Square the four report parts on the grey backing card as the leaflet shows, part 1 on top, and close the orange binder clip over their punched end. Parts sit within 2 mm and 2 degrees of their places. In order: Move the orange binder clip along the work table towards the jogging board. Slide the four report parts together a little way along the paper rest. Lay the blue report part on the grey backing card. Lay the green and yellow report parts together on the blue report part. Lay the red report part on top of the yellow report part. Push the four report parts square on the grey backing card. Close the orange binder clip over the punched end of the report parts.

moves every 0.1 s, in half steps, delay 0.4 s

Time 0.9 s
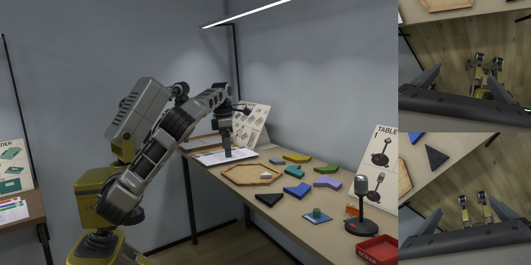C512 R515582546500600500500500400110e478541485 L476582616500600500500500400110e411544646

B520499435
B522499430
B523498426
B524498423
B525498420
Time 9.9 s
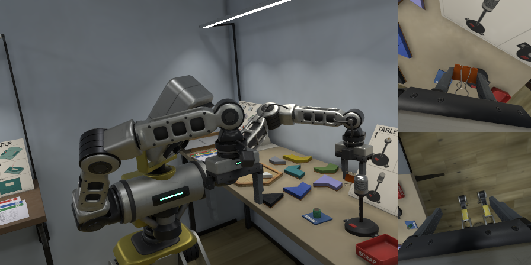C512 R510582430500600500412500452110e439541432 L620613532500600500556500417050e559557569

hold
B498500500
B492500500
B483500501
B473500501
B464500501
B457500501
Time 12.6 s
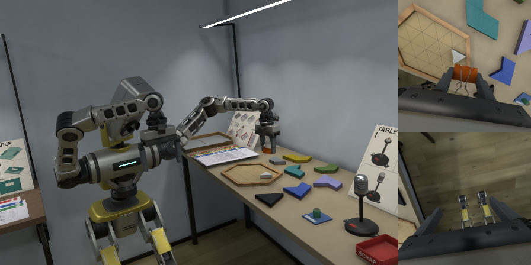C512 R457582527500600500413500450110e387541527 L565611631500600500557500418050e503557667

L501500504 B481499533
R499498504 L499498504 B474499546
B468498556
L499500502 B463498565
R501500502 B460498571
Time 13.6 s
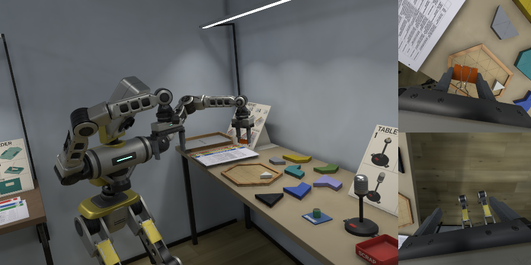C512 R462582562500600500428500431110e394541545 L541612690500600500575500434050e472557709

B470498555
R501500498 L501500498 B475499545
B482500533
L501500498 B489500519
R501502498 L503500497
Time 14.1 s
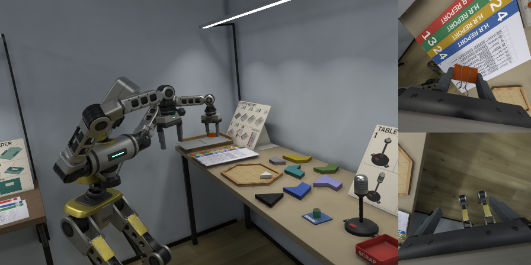C512 R460582599500600500449500414110e398541564 L502612743500600499590500457050e430557743

L503498495
hold
R500500500
hold
hold
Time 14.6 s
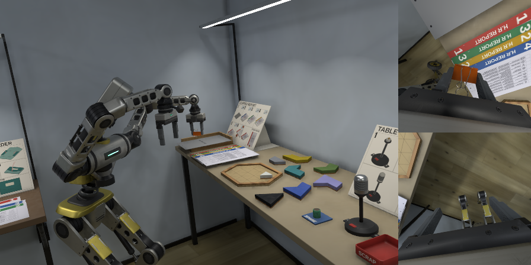C512 R456582612500600500459500409110e398541571 L483612760500600499594500467050e411557753

L511510456500514500500
L521522411500530500500
L525528394500536500500
L525526394500536500500
L525526394500534500500
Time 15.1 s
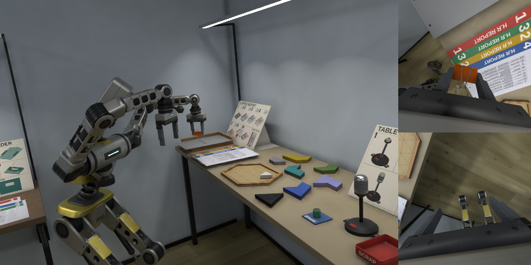C512 R456582612500600500458500409110e398541571 L484612758500600500594500466050e412556752

L525526394498534499500
L523526394498536499500e549500476
L524526396498536499500e555492466
L526524396498536501500
L526524396498534501500
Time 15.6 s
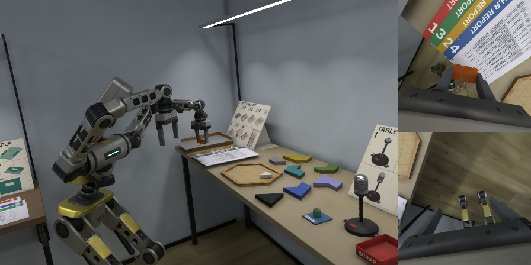C512 R456582612500600500458500409110e398541571 L490619730499600501578501437050e420558750

L525526394499534498500
L526526396499534498500
L523532409498530499500
L518542429498522499500
L512552453498514499500
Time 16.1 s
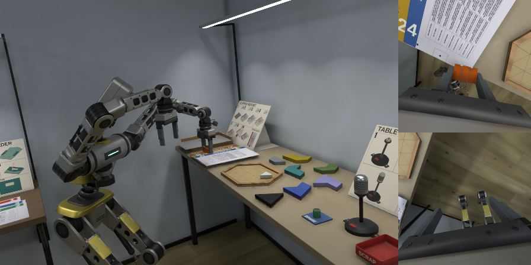C512 R456582612500600500458500409110e398540571 L497626702499600501554501416050e435556740

L509558473
L507554488500502500500
L504544493500502500500
L501528496
L500516500
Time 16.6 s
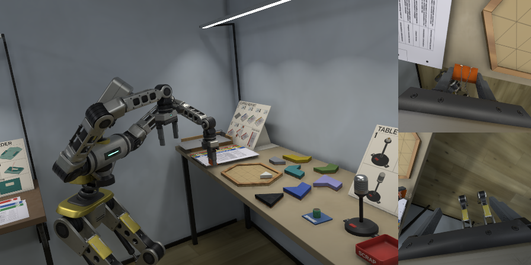C512 R456582612500600500458500409110e398540571 L501637683500600500535500406050e448555726

hold
hold
L500504500
hold
L500500500
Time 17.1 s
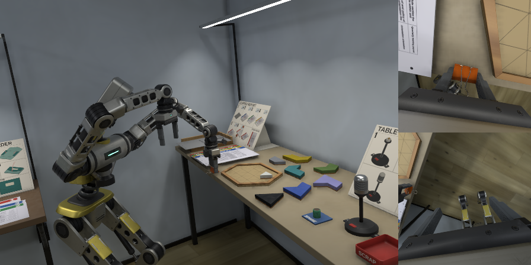C512 R456582612500600500458500409110e398540571 L502646681500600500534500406050e452559723

hold
hold
hold
L500500500500500500520
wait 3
L500498500
L500470500
L500434500
L501416504500498500500
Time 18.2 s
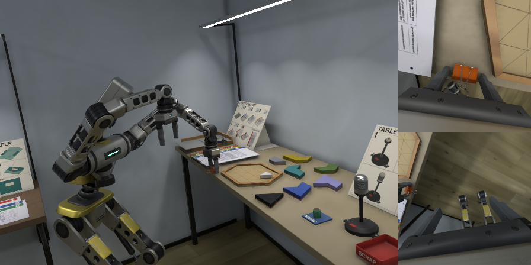C512 R456582612500600500458500409110e398540571 L502646681500600500534500406070e452559723

L499422511500494500503
L498444530500484500500
L498468552500474500500
L496486568500468500500
L495496574501464502505
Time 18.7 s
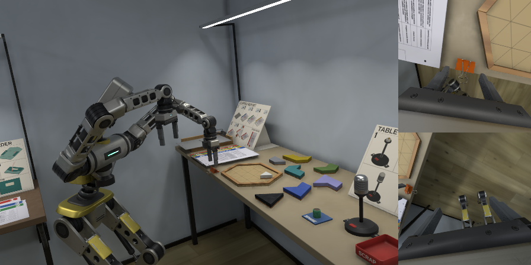C512 R456582612500600500458500409110e398540571 L502632682500600500535500406071e449555725

L494500578501462502500
L495500580500462500503
L494500578502462499500
L494498578502462499500
L494498578500462500500
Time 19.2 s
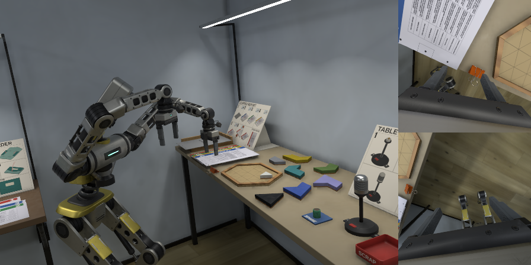C512 R456582612500600500458500409110e398540571 L501625698500600500559500419078e441554733

L494500578500462500505
L494500578502462501500
L494498578502462501503
L495498580500462500500
L495500580500462500503e482502511
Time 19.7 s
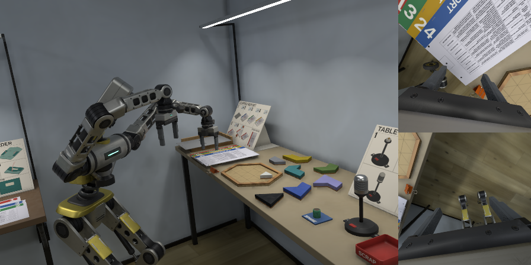C512 R456582612500600500458500409110e398540571 L499625719500600499584499445086e433559744

L494500578502462499500
L496496578502462499500
L494498578500462500500
L494500578501462502505
L494500578501462502500
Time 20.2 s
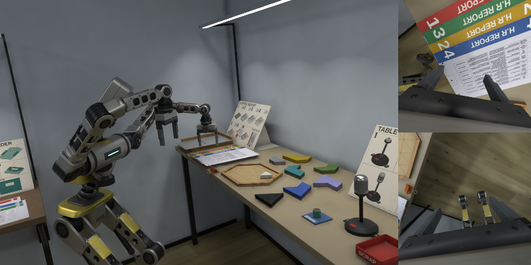C512 R456582612500600500458500409110e398540571 L498625741500600500598500478092e427561749

L494498578502462499500
L495498572502466499500
L496498563500468500503
L498500546500476500500
L499500527502488499500
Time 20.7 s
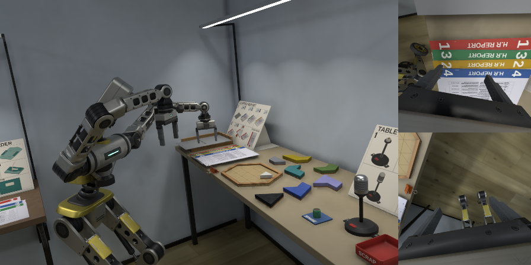C512 R456582612500600500458500409110e398540571 L497625762500600499599501515097e426563751

L499500513502496499500
hold
hold
hold
L500538500
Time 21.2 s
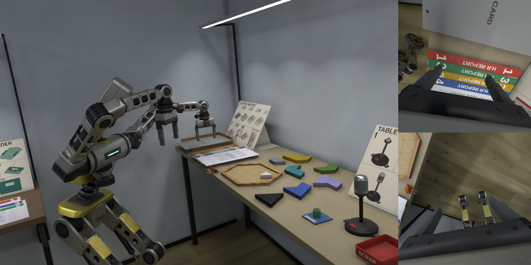C512 R456582612500600500458500409110e398540571 L496624775500600500594500535100e428566751

L502576499501498502500
L499590498
L499576498
L500552500
L500532500
L500522500
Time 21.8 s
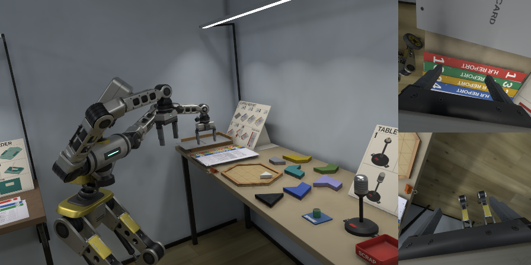C512 R456582612500600500458500409110e398540571 L496632775500600500593500536100e428570753

L500522500
L500524500
L498524499499502502500
L483524492
L465524487
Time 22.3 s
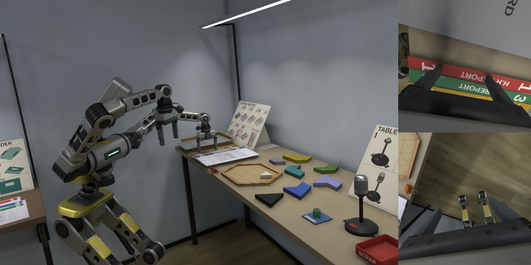C512 R456582612500600500458500409110e398540571 L496644775500600500593500536100e429575754

L452524482499504502500
L450524483
L450524483499506504500
L452524482
L463524487
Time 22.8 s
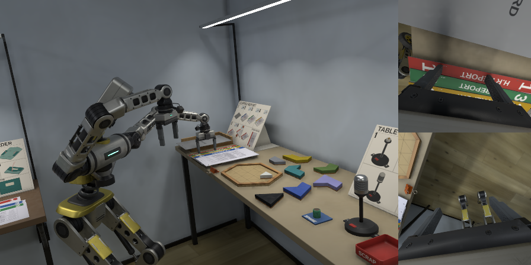C512 R456582612500600500458500409110e398540571 L494644774500600500593500536099e426572754

hold
hold
hold
R501498502 L489520497
R501490502e500490500 L491514496e508496500
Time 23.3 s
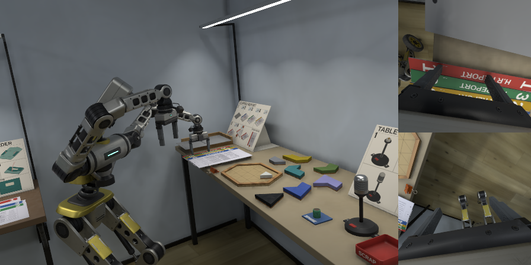C512 R456582611500600500458500409110e398540571 L484644770501600500594499535100e418563754

R502480501e500480500 L491502498e508486500
R502470501e500468500 L491486498e504474501
R501462502e500462500 L494468500e502464501
R500452500e501456502 L500452500e502456499
R500446500e501456504 L500444500e499454498
R500452500e501458502 L500450500e499456498
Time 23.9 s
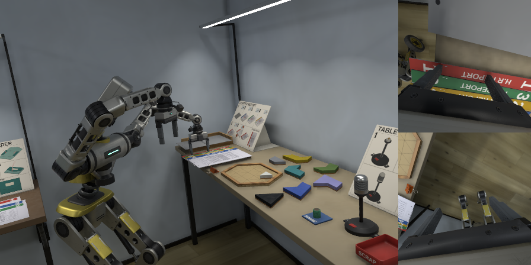C512 R456580612500600500458500409110e398538571 L483644770500600500594500534100e419561754

R498460501e500460500 L500458500e500460500
R500464500e499460498 L500464500e502462501
R500462500e499458498 L500462500e502460501
R500460500e500458500 L500458500e502458499
R500462500e500460500 L500460500e502460499
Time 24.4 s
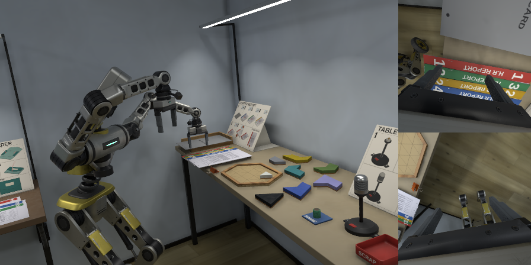C512 R456567612500600500458500409110e398527572 L482632770499600500594501533100e418549754

R500460500e500460500 L500460500e500462500
R500460500e500460500 L500462500e500462500
R500462500e499460498 L500462500e502462499
R500462500e500460500 L500462500e502460499
R500458500e500460500 L500458500e500460500
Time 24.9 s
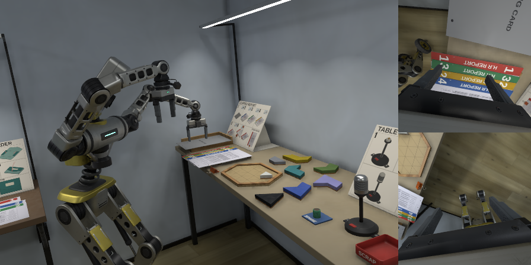C512 R456557612500600500458500409110e398516572 L482621770499600500594502533100e419538754

R500460500e500460500 L500460500e500462500
R500462500e499460498 L500462500e500462500
R500462500e500460500 L500462500e502460499
R500462500e500460500 L500462500e502460499
R500460500e500460500 L500460500e500460500
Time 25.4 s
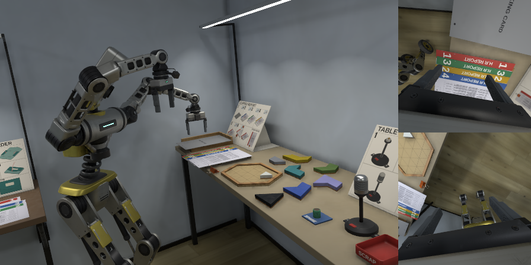C512 R456546612500600500458500409110e398505572 L482610770499600500594502533100e419528754

R500460500e500460500 L500460500e501462502
R500460500e500460500 L500460500e500462500
R500466500e501462498 L500466500e502462501
R500474500e501462496 L500474500e504466501
R500484500e501474496 L500484500e502478501
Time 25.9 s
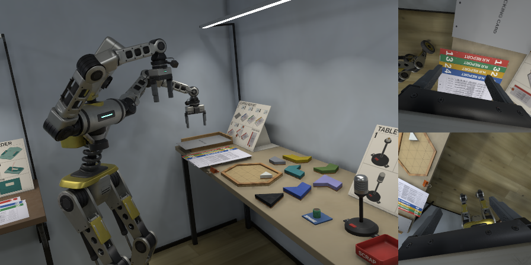C512 R456535612500600500458500409110e398494572 L482600770499600500594501533100e419517754

hold
hold
hold
hold
R500498500 L518522460490492492500
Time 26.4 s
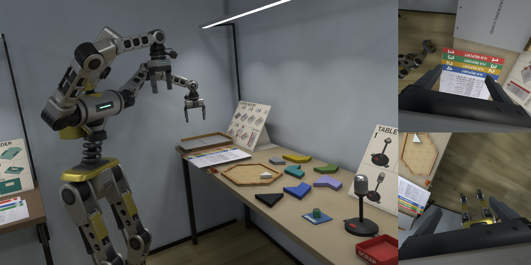C512 R456527612500600500459500409110e398485571 L482591770499600500594501533100e419508754

L537546422481482482500
L543558407475478478500
L543556407475478478500
L543554407477480477500
L544552409477480477500
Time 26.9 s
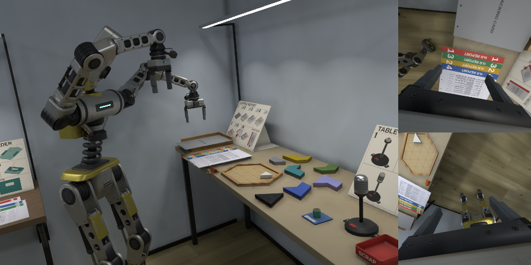C512 R456527612500600500458500409110e398485571 L484593767501600497593500536100e419509754

L540548412475478478500
L535542416474478480500
L527528422475478484500
L518514429474476488500
L511504435472474489500
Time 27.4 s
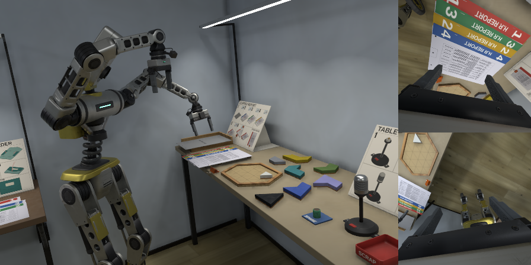C512 R456527612500600500458500409110e398485571 L495608742523595477584492554100e422517756

L507500440473474491500
L505496443473476493500
L505496441473476493500
L507496440473476491500
L505496443473474491500
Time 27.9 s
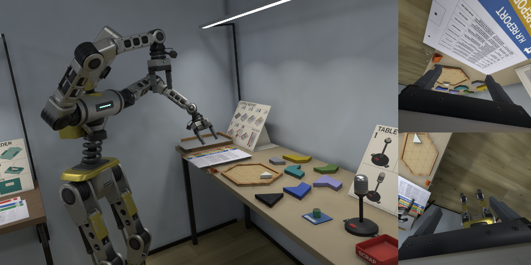C512 R456527612500600500458500409110e398485571 L502615721542583463568498573100e425524757

L506494445471474491500
L504494445471476493500
L501494452473474493500
L498498461474474495500
L494498471472474497500
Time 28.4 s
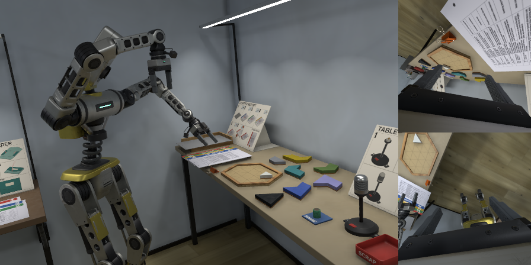C512 R456527612500600500458500409110e398485571 L503614705558568456550514586100e426527757

L492496477473474499500
L489496482473474499500
L489496484473472499500
L490496486475472499500
L490498486475474499500
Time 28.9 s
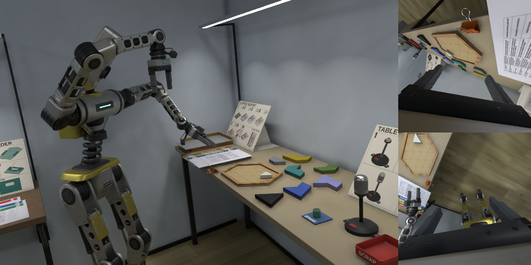C512 R456527612500600500458500409110e398485571 L503613694572553456529535589100e427535757

L490498486473474499500
L489498484473472499500
L488498487473472499500
L488498487475472499496
L485502492475472499500
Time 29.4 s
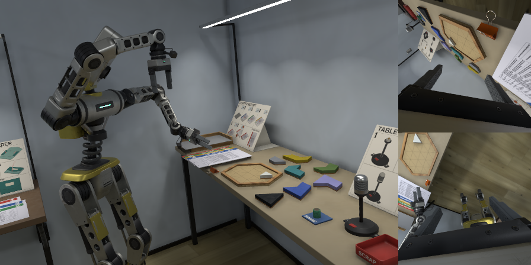C512 R456527612500600500458500409110e398485571 L500612690583543464507556582100e429540757

L482504496475472499490
L480508501475472499500
L475512507477470498489
L473514514477470500500
L471516516477470500488
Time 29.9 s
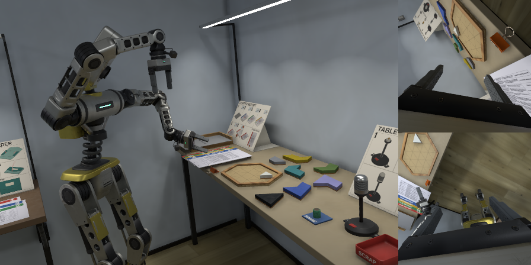C512 R456527612500600500458500409110e398485571 L497612686591534477488575565096e431550755

L471516516477468500500
L471516514477468500489
L471516514477470500500
L469518517477470500489
L469518517479468499500
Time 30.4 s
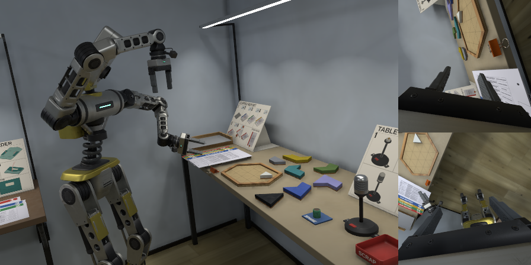C512 R456527612500600500458500409110e398485571 L490615689595531496474587541063e431560752

L469518515479470499491
L472522512481472497500
L478528510484476494495
L485534504489480489500
L490542501495484483500
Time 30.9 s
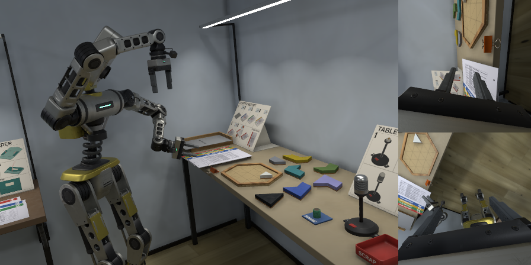C512 R456527612500600500458500409110e398485571 L482619693593532517466593512041e429570749

L496550495501490475500
L504556491506496469500
L507556488509498471500
L507550488509500473500
L504534491507502481500
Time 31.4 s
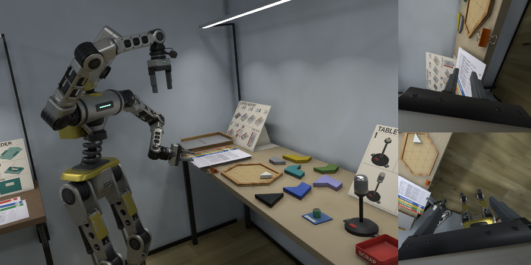C512 R456527612500600500458500409110e398485571 L476628695591527532473596493027e424582743

L501518496506502490500
L501508498
hold
hold
hold
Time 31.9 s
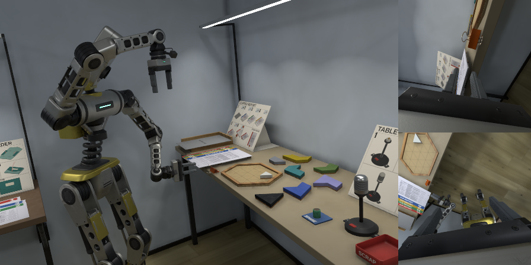C512 R456527612500600500458500409110e398485571 L478641692594502535499600499027e420596730

L526500514e516490504
L550500526e525484508
L552498523
L536500517
L521500509
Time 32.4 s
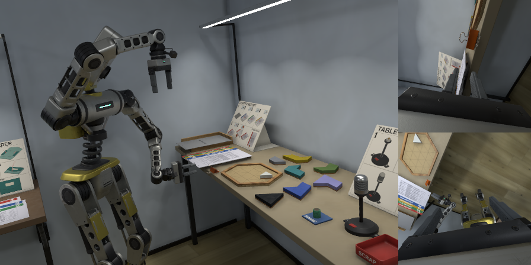C512 R456527612500600500458500409110e398485571 L478642692594500534500600501027e420597729

L512500505
L507500502
hold
hold
L500500500500500500472
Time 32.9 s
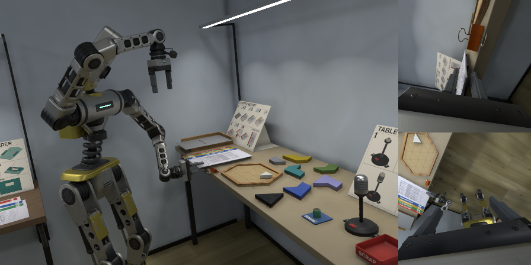C512 R456527612500600500458500409110e398485571 L488642697594500534500600501027e424594730

hold
hold
hold
hold
hold
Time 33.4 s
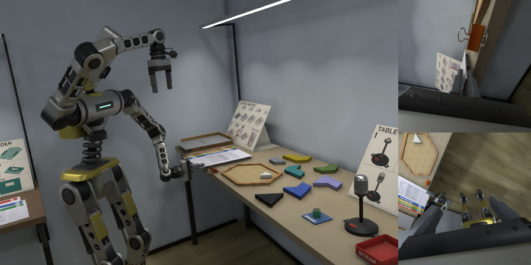C512 R456527612500600500458500409110e398485571 L489642697594500534500600500002e425594730

L499468504
L497440511501500498500
L491440529
L485458552
L481476576
L476490594
L472496603
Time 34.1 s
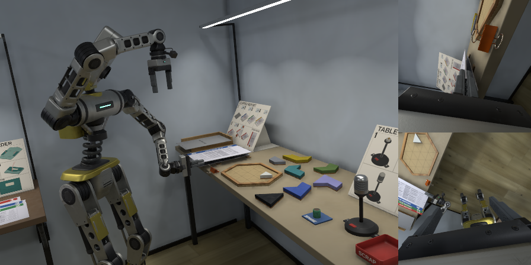C512 R456527612500600500458500409110e398485571 L489634699594500534500600500003e425590734

L471498605
L471500605
L469500606
L469500608
L471500607
